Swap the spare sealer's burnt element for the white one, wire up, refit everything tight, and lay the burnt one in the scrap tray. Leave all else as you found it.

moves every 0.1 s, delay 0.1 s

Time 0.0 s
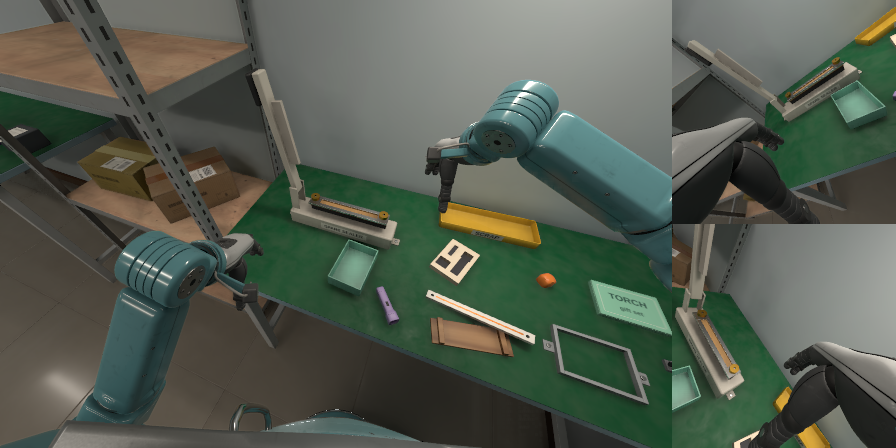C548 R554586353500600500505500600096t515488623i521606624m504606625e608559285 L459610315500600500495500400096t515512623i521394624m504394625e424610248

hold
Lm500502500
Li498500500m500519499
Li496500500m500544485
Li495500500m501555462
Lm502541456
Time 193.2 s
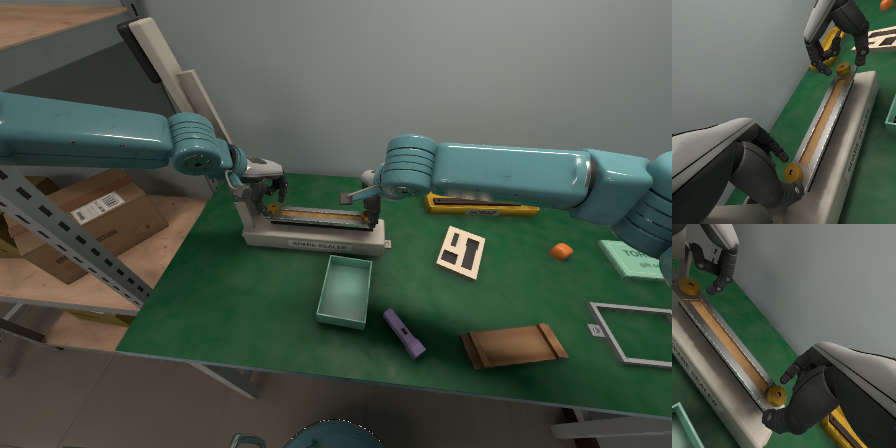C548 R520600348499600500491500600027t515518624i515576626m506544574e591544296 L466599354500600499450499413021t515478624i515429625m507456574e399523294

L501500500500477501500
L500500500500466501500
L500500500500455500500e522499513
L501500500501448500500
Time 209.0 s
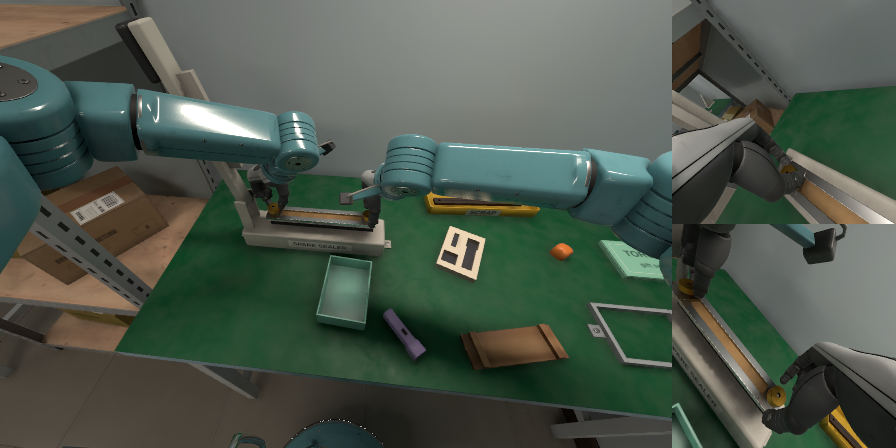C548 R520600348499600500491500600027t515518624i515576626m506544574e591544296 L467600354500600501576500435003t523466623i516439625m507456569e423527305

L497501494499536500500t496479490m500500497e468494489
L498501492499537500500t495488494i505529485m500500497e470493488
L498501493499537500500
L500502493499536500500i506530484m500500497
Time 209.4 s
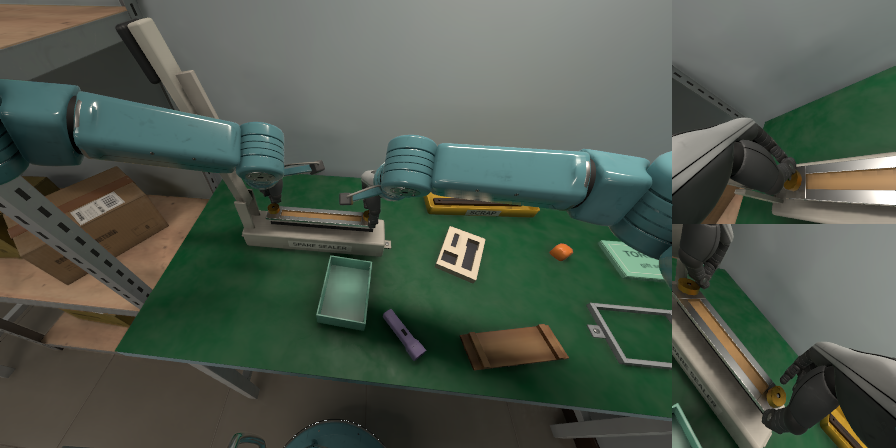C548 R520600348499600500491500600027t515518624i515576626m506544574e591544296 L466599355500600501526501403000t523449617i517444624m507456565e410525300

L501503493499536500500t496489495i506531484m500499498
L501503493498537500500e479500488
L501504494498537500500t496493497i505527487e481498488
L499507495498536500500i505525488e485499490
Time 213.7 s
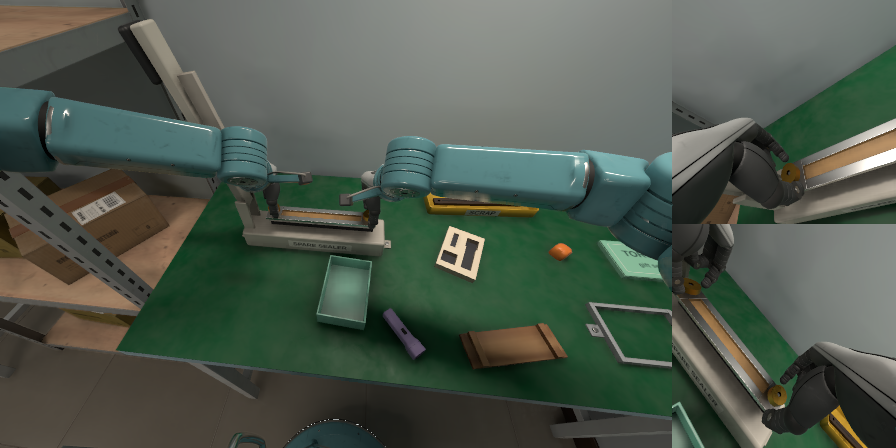C548 R520600348499600500491500600027t515518624i515576626m506544574e591545296 L467600354501600500522500403020t515478624i515428626m506456574e409526300

hold
L499500499t500498500i500504500
L498500498t500496500i500505500
L499500499500501500500i500505500
L500500500500502500500t500497500i500506500
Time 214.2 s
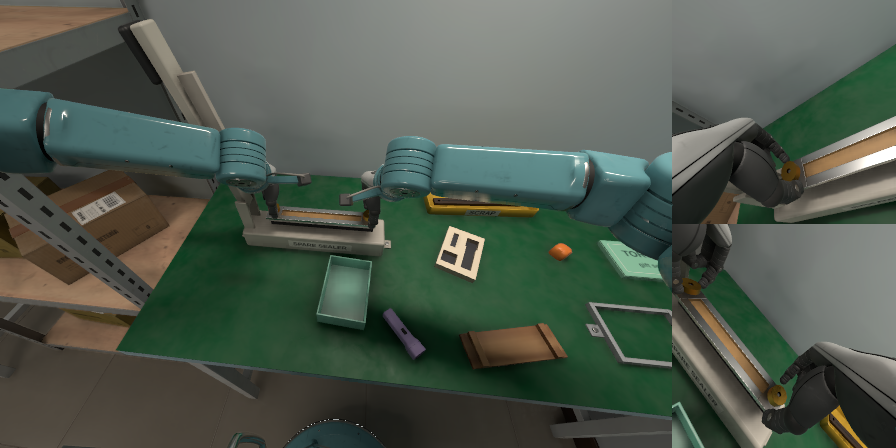C548 R520600348499600500491500600027t515518624i515576626m506544574e591545296 L466600354501600500522500402015t516475624i515432626m506456574e409526300

L500500500500504500500t500497500i500505500
L500500500500506500500t500497500i500506500
L499500500500509500500t499500500i500501499
L500500500500510500500t500489497i502514495m500500498
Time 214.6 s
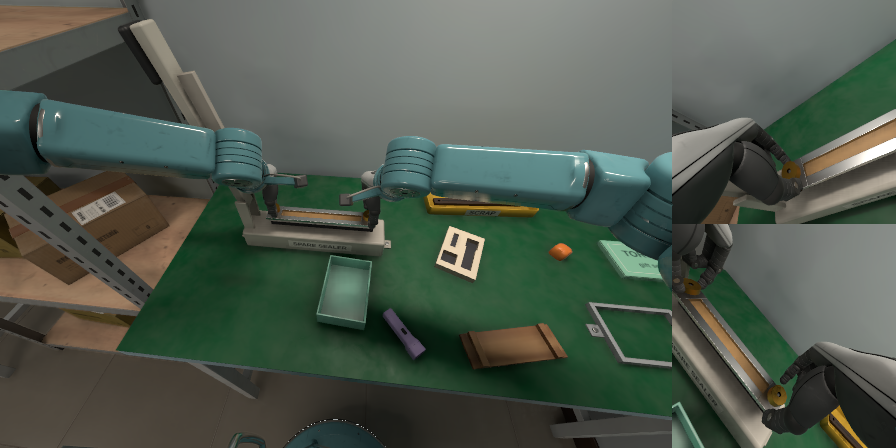C548 R520600348499600500491500600027t515518624i515576626m506544574e591545296 L466600354500600500513500401013t516473624i515435626m506456574e407526299

L500500499500511500500t502476492i505526489m500500497
L500500499500511500500t503467487i506534484
L501500499500511500500m500500497e494496496
L500500500500510500500m500500497
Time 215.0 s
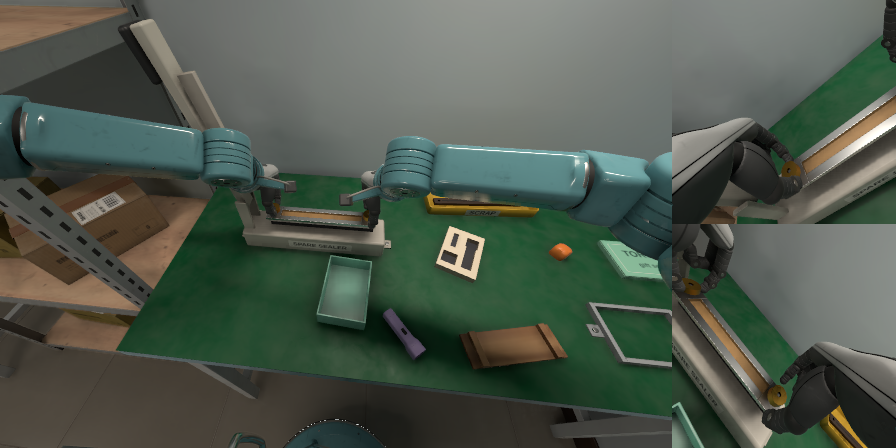C548 R520600348499600500491500600027t515518624i515576626m506544574e591544296 L466600354500600500495500400009t516471624i517437625m506456571e404526297

L498500500500508500500m500500497
L498500500500505500500m500500497
L498500500500504500500
L498500500500503500500m500500497
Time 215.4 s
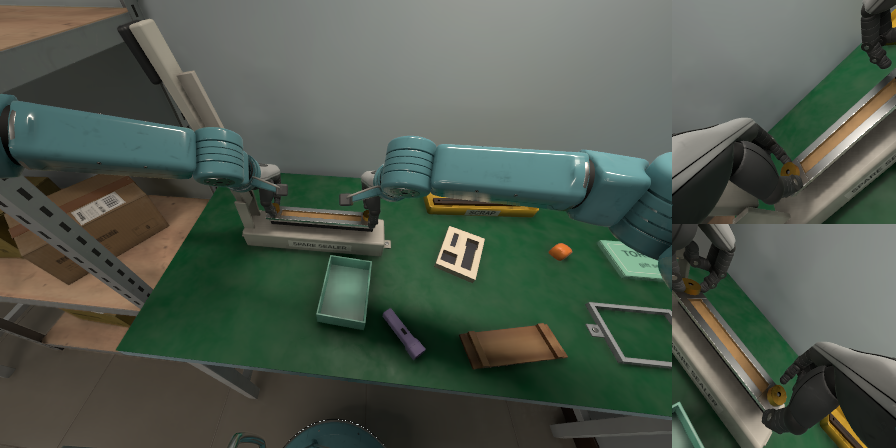C548 R520600348499600500491500600027t515518624i515576626m506544574e591544296 L466600354500600500487500401009t518471624i517437625m506456567e403526297

L498500500500503500500
L498500500500504500500m500500497
L498500500500506500500
L498500500500509500500
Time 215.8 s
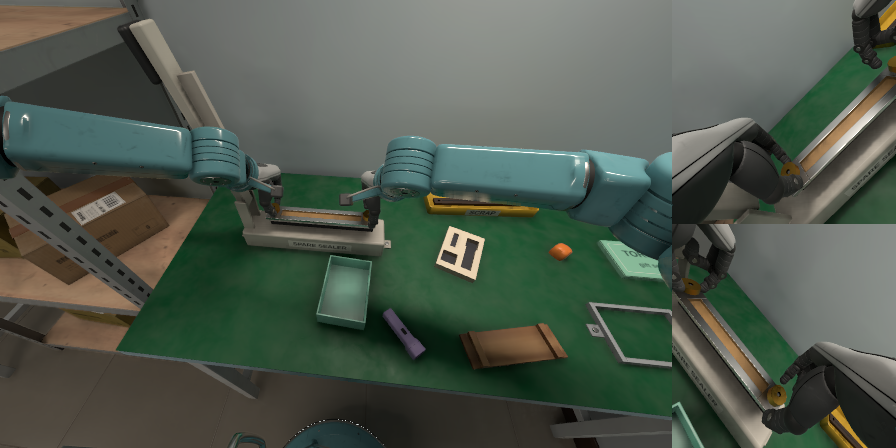C548 R520600348499600500491500600027t515518624i515576626m506544574e591544296 L466600354501600500481500402009t519471624i516437625m506456564e401526296

L498500500499511500500m500499498
L498500500500510500500
L499500500500506500500
L499500499t497470487
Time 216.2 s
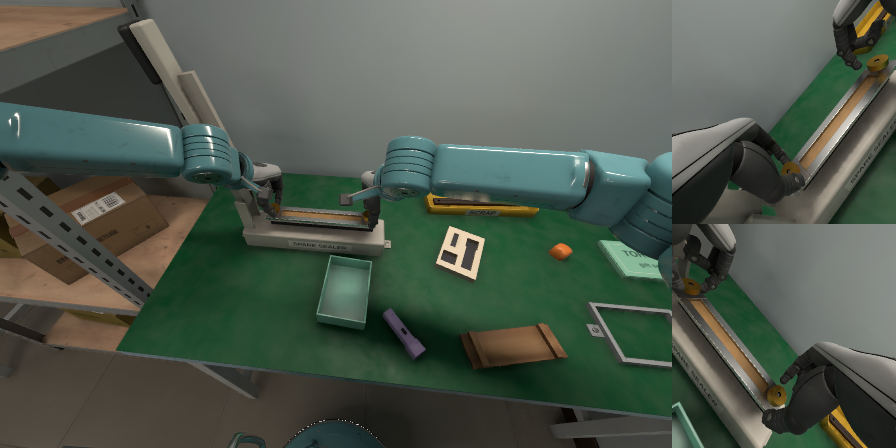C548 R520600348499600500491500600027t515518624i515576626m506544574e591544296 L466600354501600500469500405009t521470624i516437625m506455563e400526295

hold
Lt496470487
L499500500500501500500
L499500500500504500500
L499499500500507501500t495470487i506533484
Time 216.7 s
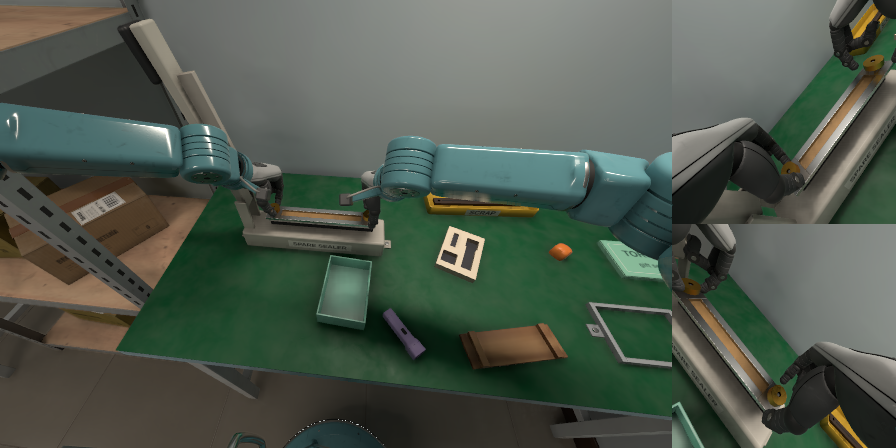C548 R520600348499600500491500600027t515518624i515576626m506544574e591544296 L466600354501600500465500406009t521470624i516437625m506455562e399526295

L499500500500509501500
L499500500500510500500t493471487
L499500500499510500500
L498500500499509500500e500495499
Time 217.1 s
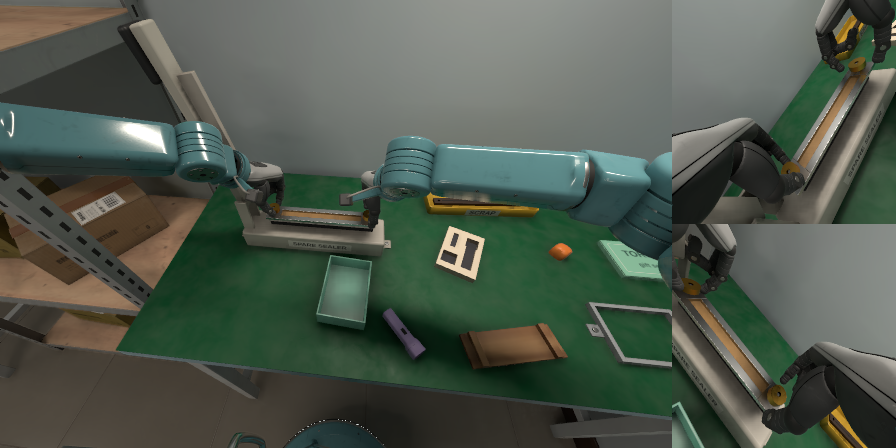C548 R520600348499600500491500600027t515518624i515576626m506544574e591544296 L466600354500600499453499412009t522470623i515437625m506455562e399526294

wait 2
Lt492471487i507534483
hold
L500500500500500500500
Lt491471487
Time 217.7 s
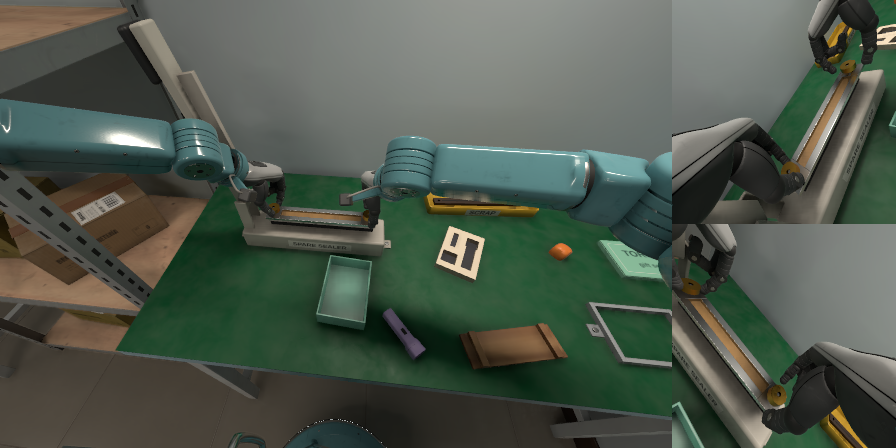C548 R520600348499600500491500600027t515518624i515576626m506544574e591544296 L466600354501600499451500413009t521470623i515437625m506455562e399525294

hold
L499500500
L500500500500500500500t490470487i506534483
hold
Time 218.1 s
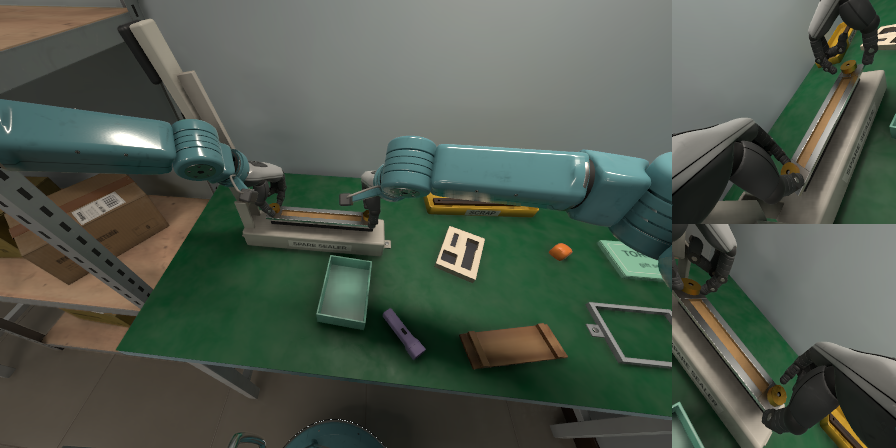C548 R520600348499600500491500600027t515518624i515576626m506544574e591544296 L467600354501600499452500413009t520470623i515437625m506455562e399525294

hold
Li504530485
hold
Lt506472488i503523487
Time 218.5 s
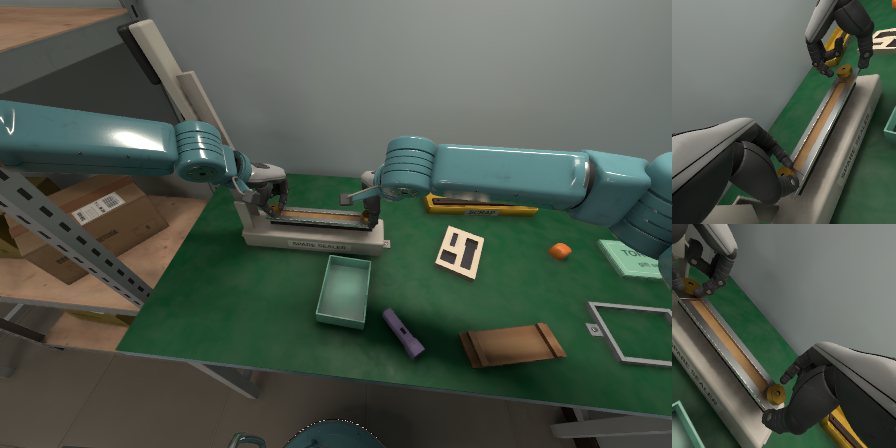C548 R520600348499600500491500600027t515518624i515576626m506544574e590544297 L468601352502600499451500413002t513468623i518446623m506455562e399525294

hold
Lt502482494i501516493
Lt494503501i500503499
Lt492515505i501497501
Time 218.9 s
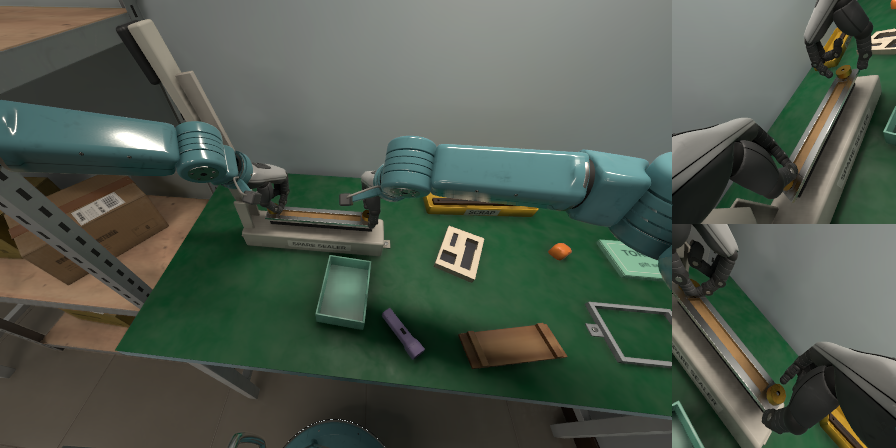C548 R520600348499600500491500600027t515518624i515576626m506544574e590544296 L469600353502600499450500413000t521454618i517448622m506455562e399525294

Lt492517504i501496501
Lt491518503i500495501
Lt491517503i501496500
Lt489522504i500490501m500501503
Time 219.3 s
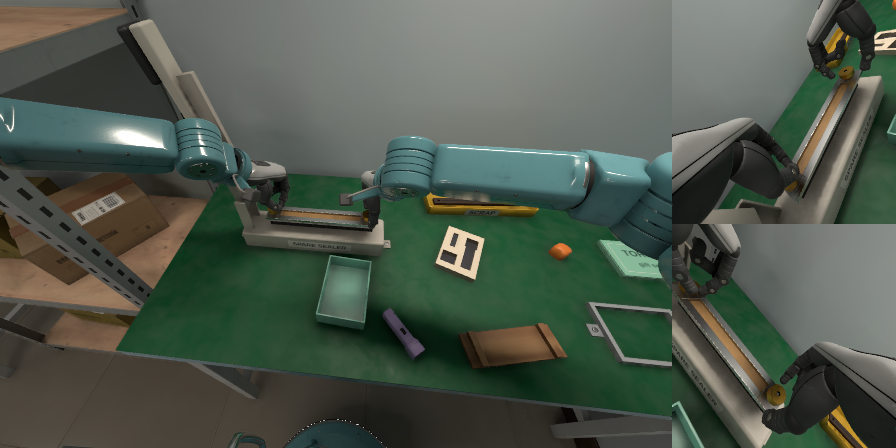C548 R520600348499600500491500600027t515518624i515576626m506544574e590545296 L468599353502600500451501413000t522463620i518442624m506455562e399524294

Lt488526503i499482501m500501507
Lt489524502i498481501m500501509
Lt497510501i497488500
Lt502498501i498498500m500500505
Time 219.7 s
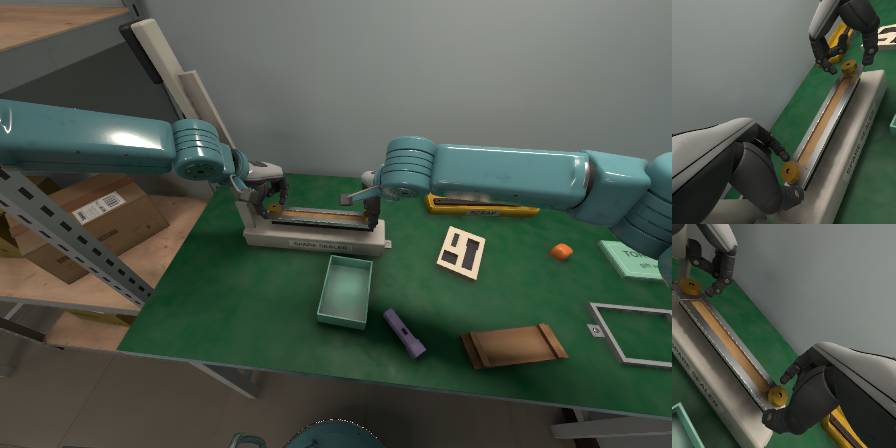C548 R520600348499600500491500600027t515518624i515576626m506544574e591544296 L467600354501600499451500413035t511489623i516422625m506457571e399525294

Lt504493501i499503500
hold
hold
R500498500 L500498500m500500501
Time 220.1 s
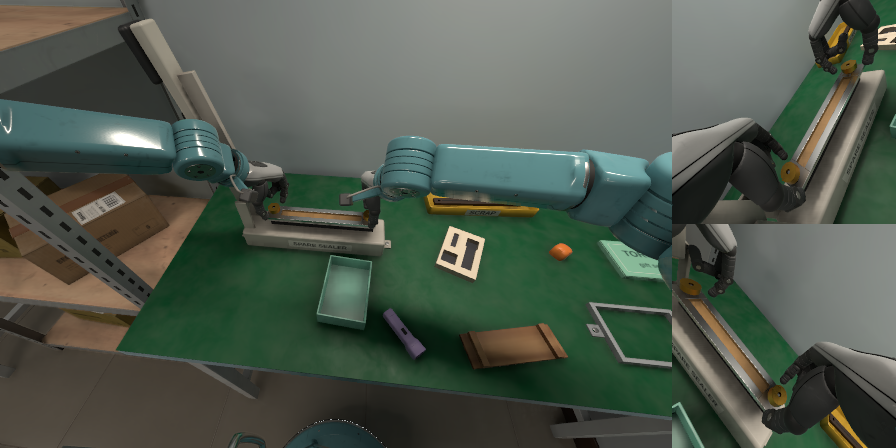C548 R520600348499600500491500600027t515518624i515576626m506544574e591544296 L467600354501600499451500413027t514483624i515425625m506456574e399525294

R500494500 L499494500500501500500
R500489498 L498488498
R501482493500502500500 L498481494500498501500
R502477484500503500500 L499477485500494501500
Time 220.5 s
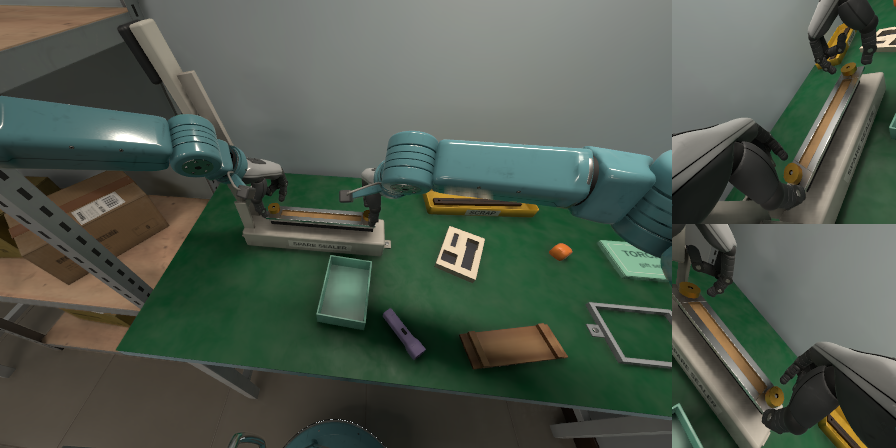C548 R520597347499600500491500600027t515518624i515576626m506544574e591542296 L466597353501600499451500413026t515482624i515425625m506457574e397522292

R502480469500505500500 L497479470500489500500
R502485457500507500500e506490498 L495484457500485500500e484489485
R502487452500509500500e503490499 L494487452500482500500e487490485
R502487453499509499500 L495488453500482500500e492492489
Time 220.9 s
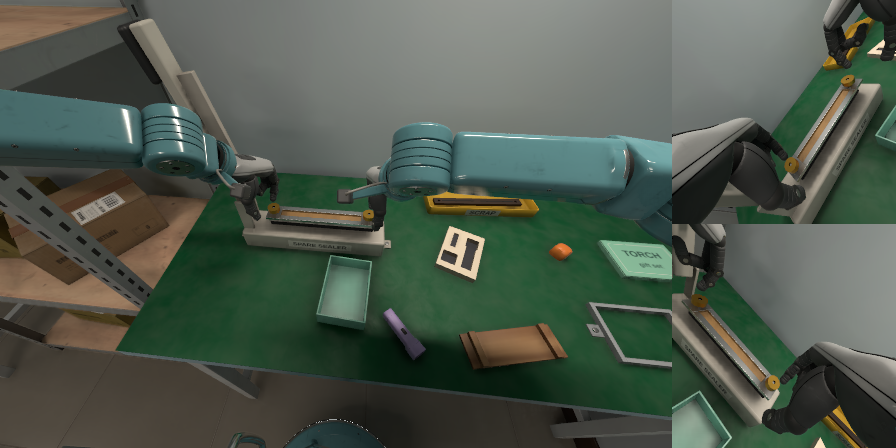C548 R521589333499600501500499600027t515518624i515576626m506544574e594538295 L465589339500600500467500406026t515482624i515425625m506457574e392518286

R502489459499507499500 L496489460500485501500e496492493
R501492467499505499500 L496492468499489501500e497493495
R501495478499504500500 L497495479499492500500e499495497
R500497488 L499497488499495500500
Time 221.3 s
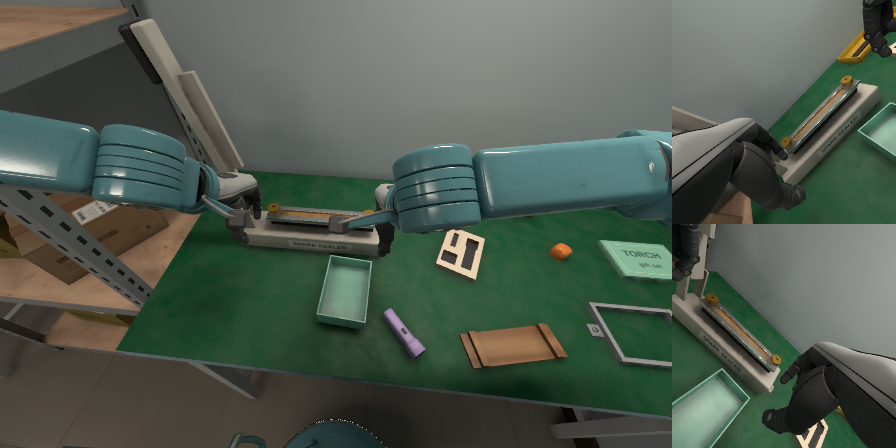C548 R522585317500600500510500599027t515518624i515576626m506544574e593536296 L463584323500600500488500401026t515482624i515425625m506457574e390516284

R500499495500501500500 L500499494
hold
R500500500
hold
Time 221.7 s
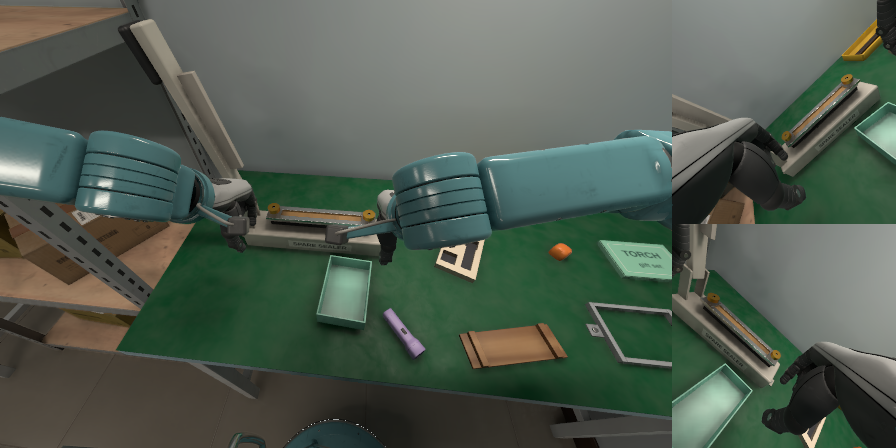C548 R522584315500600500511500599027t515518624i515576626m506544574e592536296 L463584321500600500489500401026t515482624i515425625m506457574e390515284

hold
hold
hold
hold
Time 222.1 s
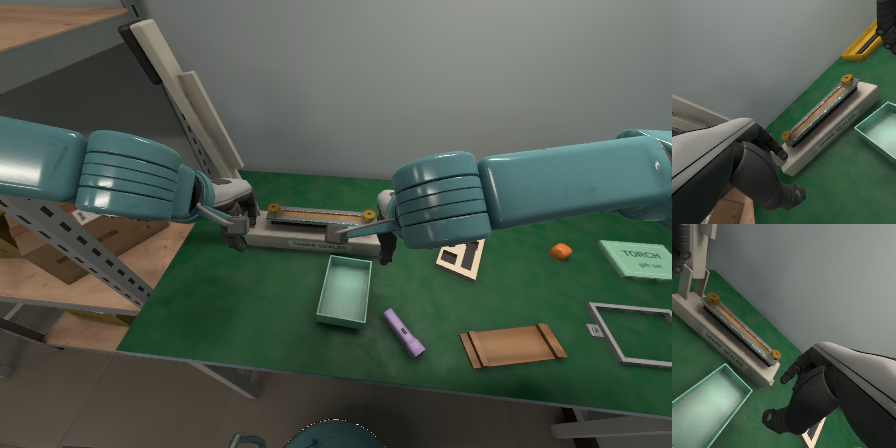C548 R522584315500600500511500599027t515518624i515576626m506544574e592536296 L463584321500600500489500401026t515482624i515425625m506457574e390515284

hold
hold
hold
hold
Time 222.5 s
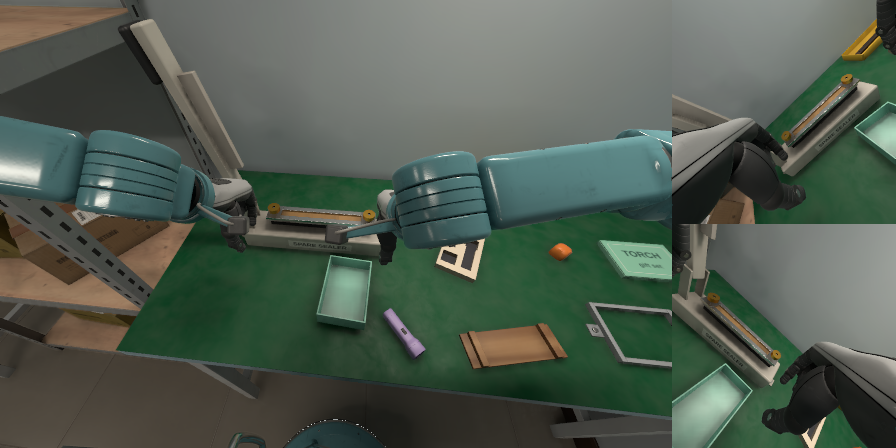C548 R522584315500600500511500599027t515518624i515576626m506544574e592536296 L463584321500600500489500401026t515482624i515425625m506457574e390515284

done
